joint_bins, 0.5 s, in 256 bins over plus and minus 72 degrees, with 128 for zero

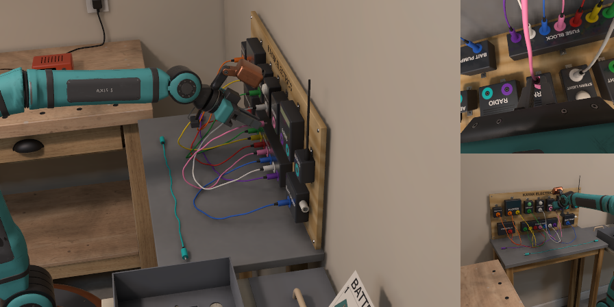R joints -19 -12 110 -12 28 14, 684 194 210, 80 18 -58, -21 98 0, 14. Camera 698 -1391 1088, -4 85 -52, 100 3 -3

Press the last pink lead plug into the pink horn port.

128 129 128 128 128 128 0
